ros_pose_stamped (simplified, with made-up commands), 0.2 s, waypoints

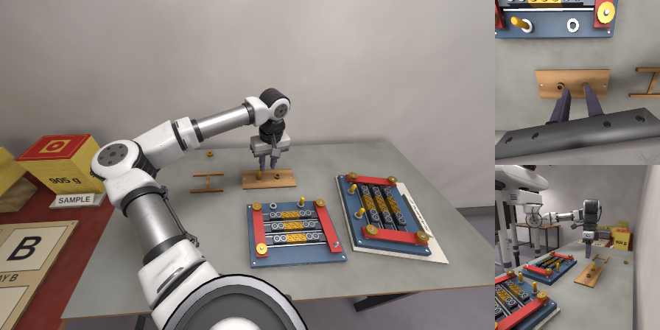R 678 -145 100, 0 0 -100, -14 99 0, 27. Base. Camera 250 -12 552, 70 -11 -71, -15 -99 0
pose: {position: {x: 0.6783, y: -0.1448, z: 0.0998}, orientation: {x: -0.068, y: 0.998, z: -0.002, w: 0.001}}
gripper: {position: 0.0267}
base: {forward: 0.0000, left: 0.0000, turn_left: 0.000}

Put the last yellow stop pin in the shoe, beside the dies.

pose: {position: {x: 0.7054, y: -0.1253, z: 0.0772}, orientation: {x: -0.093, y: 0.996, z: -0.002, w: 0.002}}
base: {forward: -0.0002, left: 0.0003, turn_left: 0.000}
